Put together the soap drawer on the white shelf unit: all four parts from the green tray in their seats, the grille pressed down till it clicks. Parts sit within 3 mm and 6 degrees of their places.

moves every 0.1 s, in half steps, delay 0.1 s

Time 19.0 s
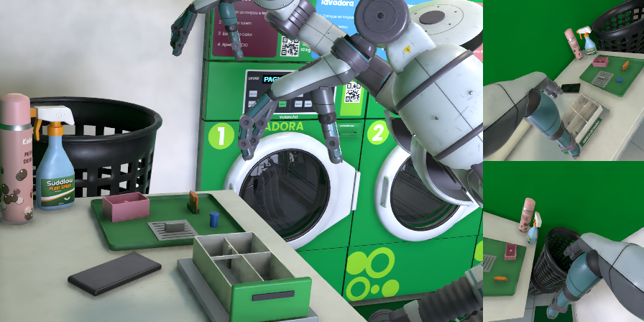C517 R485557648499600500400499504119t521486652i530630654m506630655e538541753 L528578520501600500600499497119t521514652i530370654m506370654e631600485

hold
Li499500500m500502500
Li497500500m500524498
Li494500500m500554482
Li493500499m502566454
Lm503548449
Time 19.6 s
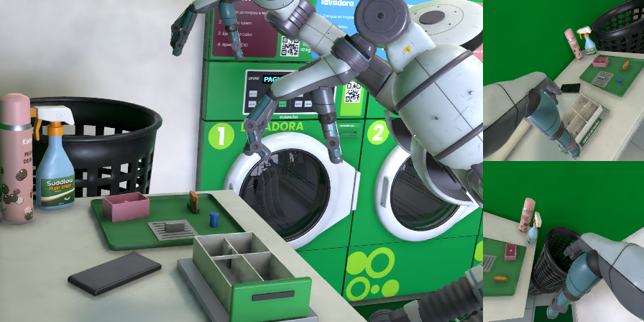C517 R485557648499600500400499504119t521486652i530630654m506630655e538541753 L528578520501600500600499497095t521514652i524372653m506425635e631600485

Lm502521463
hold
Lm500502492
Li499501500m500500494
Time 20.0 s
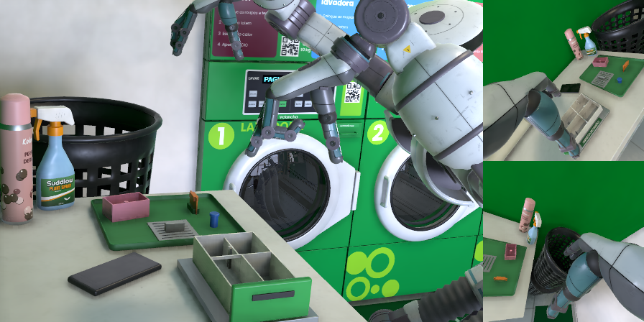C517 R485557648499600500400499504119t521486652i530630654m506630655e538541753 L528578520501600500600499497083t521514652i522374654m508446598e631600485

R502500504 L497502503t500497501i499504500
R507500510 L490504507t500493501i500507500
R516500524500498500500 L479510519500498500500t500490501i500507499
R525500540500494500500 L467514529500496500500t500489501i500507499
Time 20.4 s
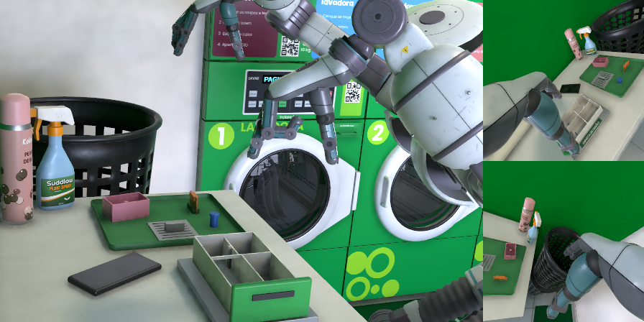C517 R486557649499600500400499504119t521486652i530630654m506630655e539541754 L527579521501600500600499497074t522509653i521383656m508445593e631599485

R537502560500488500500 L453520544500492500500t500490500i500507499
R548502575499482499500e535522585 L444524554499488501500t500490500i500508500
R557502586499478499500 L438528557500484503500t500489500i500510500
R561500593500474497500 L437528559500480503500t500489500i500511500
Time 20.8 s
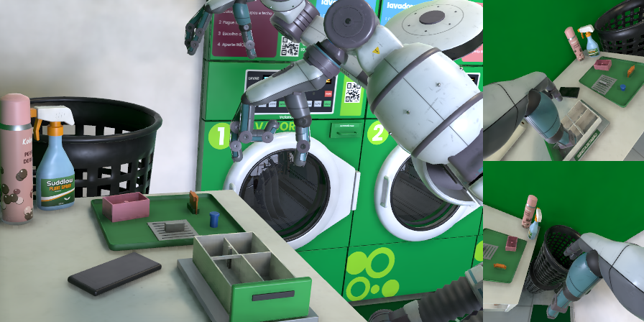C517 R494557661499600500400499494119t521486652i530630654m506630655e543544766 L517583530501600499600499503056t522495653i521393655m508445593e626595485

R563502594500474497500 L437530559500480503500t500489500i500511500
R561502596500474497500e563540597 L434530559500480503500t500490500i500511500
R561504593500476497500e567538590 L435530557500480503500t500490500i501511500
R560502589500476497500e568538583 L437530559500480503500t500491500i501511500
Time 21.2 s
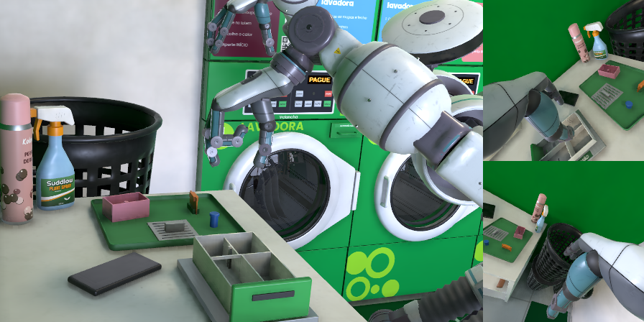C517 R507558680499600500403499476119t521486652i530630654m506630655e554552786 L504590542500600500598500518036t522482653i522406655m508445593e617587486

R552502579500478497500 L437528559499480504500t500490500i501511500
R545500569500480497500 L435530557499480504500t500490500i501511500
R536502555500486497500 L435530557500480503500t500490500i501505500
R528502543501492499500 L435532557500480503500t500489500i501505500e423466529
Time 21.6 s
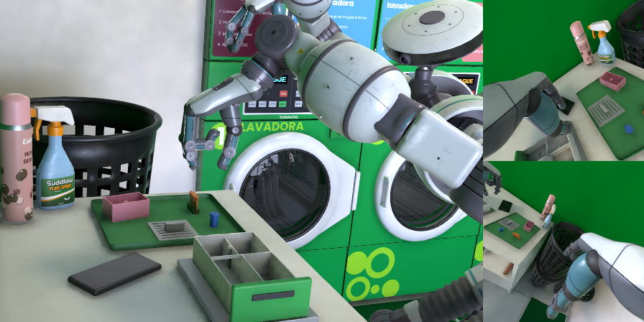C517 R517558696499600499407499462119t521486652i530630654m506630655e567560801 L491596554498600499595502531018t522471654i523420655m508446593e604578489

R521500530501496499500 L435530557500480503500t500497499i500505499
R512500519 L435534557499480501500t501486496i502518495m500500497
R506500511 L435532557497480503500t500499500i500501500m501500500
L435534557497480503500t499499501m500500501
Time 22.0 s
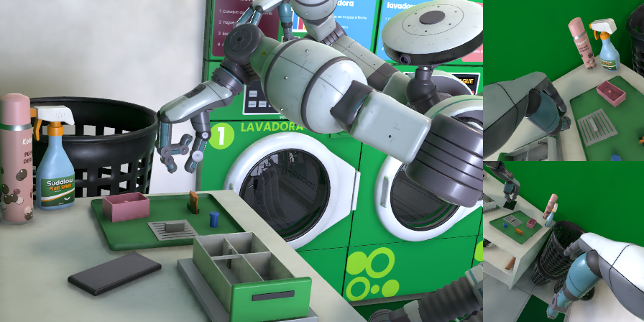C517 R521558702499600500408499460119t521486652i530630654m506630655e573563807 L478602565498600499589503545000t522459652i525432652m508445591e587571496

L437534556500480503500t499504501i499494502e421476549
L438536554500480503500t501488497i502512497m500500498e421482552
L438540554499480501500t500499500i500499500m500500501e421486555
L440542556497482503500t500494499i500503499m500500499e423488559
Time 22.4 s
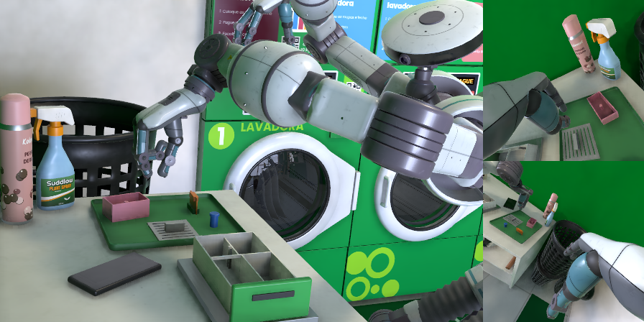C517 R521558702500600500408500460119t521486652i530630654m506630655e573563807 L465609576497600498582504557000t522456652i525432653m508445592e571565506

L444542551497486503500t499505502i498491502m500500501e432494555
L452540545499490501500e442502547
L462534535500494503500
L470530526
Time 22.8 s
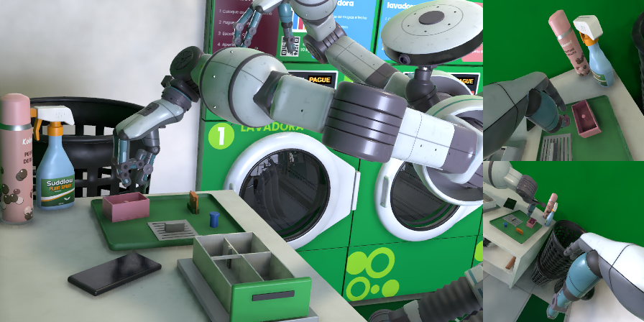C517 R521558702500600500408500460119t521486652i530630654m506630655e573563807 L454618587497600497576505564003t521459653i524424655m508445592e556564518

L478524518
L486514512500500500500
L493508507
hold
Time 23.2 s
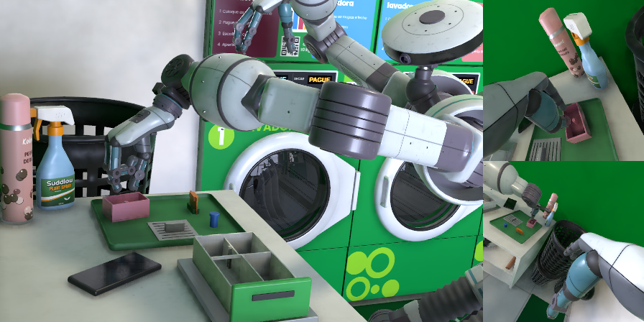C517 R521558702500600500408500460119t521486652i530630654m506630655e573563807 L450622590496600496576505565004t521459653i524424655m509445593e551564522

hold
hold
L503504506
L505510510
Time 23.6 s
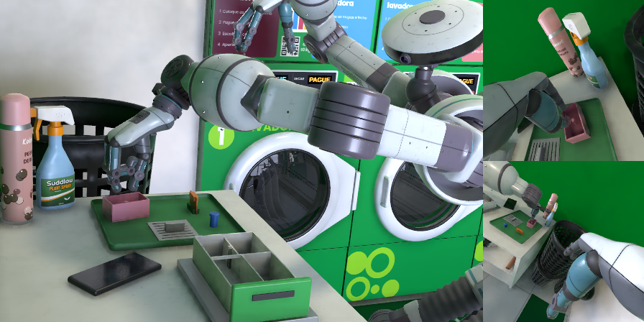C517 R521558702500600500408500460119t521486652i530630654m506630655e573563807 L450623590496600497576506565004t521459653i524424655m509445593e550564523

L505516510
L503520508
L502524504
L500526500
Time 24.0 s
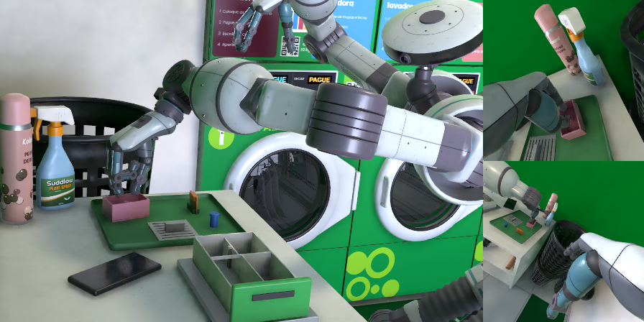C517 R521558702500600500408500460119t521486652i530630654m506630655e573563807 L451626592496600497576506565004t521460653i524424655m509445593e550565523

L499526499
L500524500
L501520501
L500516500
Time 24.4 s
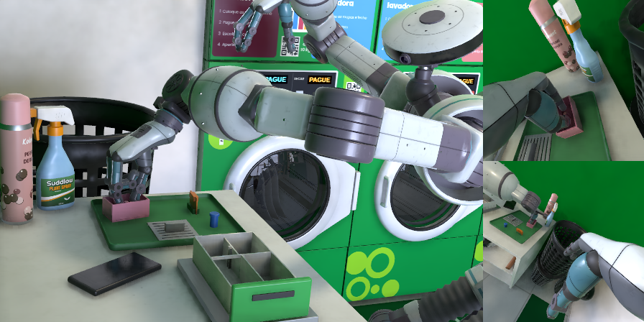C517 R521558702500600500408500460119t521486652i530630654m506630655e573563807 L451631592496600496576506565004t521460653i524424655m509445593e549567523

hold
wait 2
Lt500497500i500501500
Lt500494500i500504500
Lt500494500
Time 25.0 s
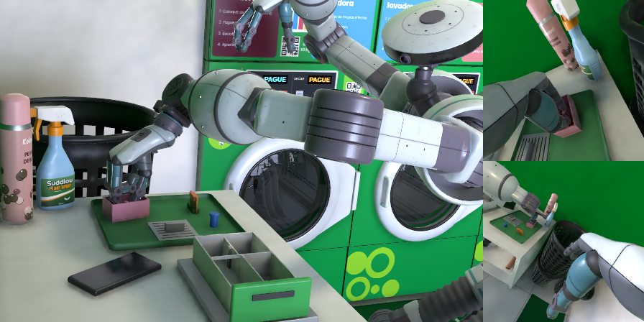C517 R521558702500600500408500460119t521486652i530630654m506630655e573563807 L451632592496600497576506565004t521459653i524424655m509445593e549567523

Lt500494500i500505500
Lt500499500i500501500
Lt501495498i501505498m500500499
Lt502490496i502510496m500501496
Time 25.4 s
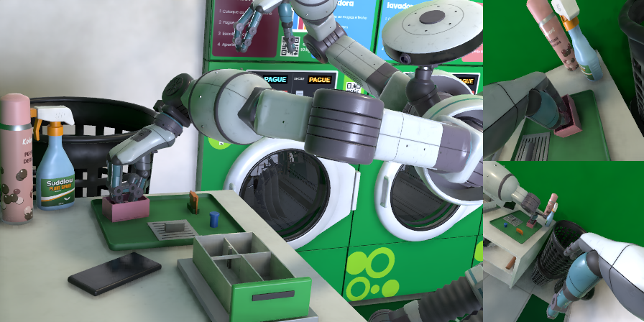C517 R521558702500600500408500460119t521486652i530630654m506630655e573563807 L451632592496600497576506565000t521454654i524427655m509445593e549567523

Lt502486495i503514495
Li502513496m500500496
L500492500m500500496
L500480500m500500496e503500497
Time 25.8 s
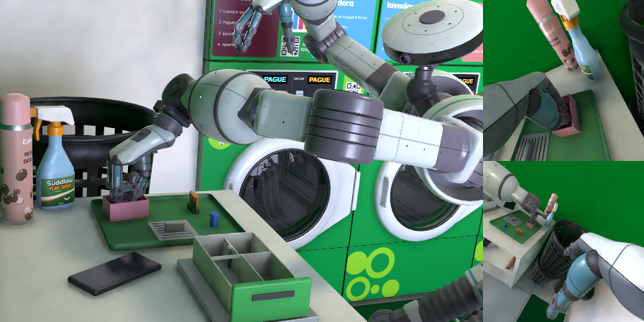C517 R521558702500600500408500460119t521486652i530630654m506630655e573563807 L450632592496600497576505565000t521453653i525428654m509446589e549567523

L501460501m500500496
L503444500
L508424494500496500500i502512496m500500496
L515416487500490500500
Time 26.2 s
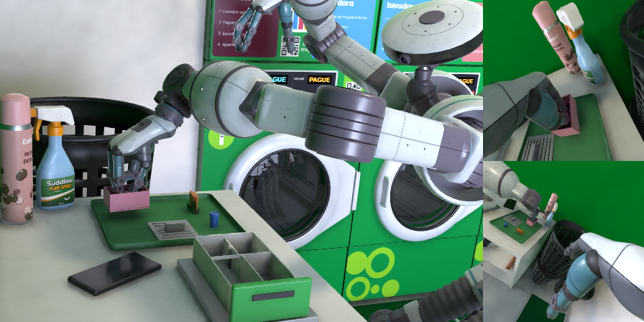C517 R521558702500600500408500460119t521486652i530630654m506630655e573563807 L451625592496600497576505565000t521453653i524429655m509446584e550565523

L529422472500478500500m500500497e515474495
L541438462500468500500m500499498
L551460452500462497500
L555474447500460497500e531460490
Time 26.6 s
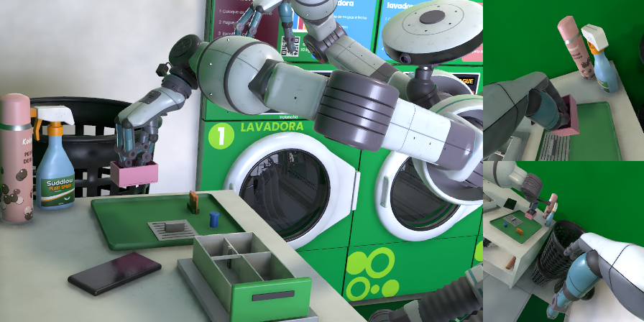C517 R521558702500600500408500460119t521486652i530630654m506630655e573563807 L456610587495600496566506575000t521453653i525429655m509445580e553560522

L558486444499460499500e539448490
L560488444499460499500e544442491
L563494444499460499500e544442494
L562498443500458497500e544446494
